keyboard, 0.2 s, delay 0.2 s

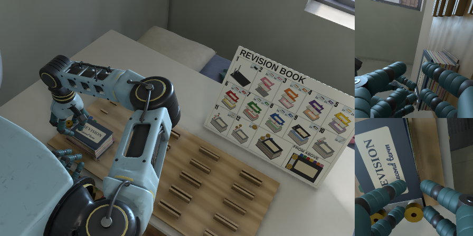R -244 807 616, 1 100 0, -71 1 -70, 15, tips 19 -16 131, 19 15 131, -19 18 132, -19 -18 132. L -211 792 491, 53 10 85, 10 98 -18, 17, tips 19 17 131, 19 -16 131, -19 -16 131, -19 16 131. Base. Camera 897, 7 77 64, 100 -9 0

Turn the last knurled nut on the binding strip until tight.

R> a8 e24 middle 0 -1 0 ring 0 1 0
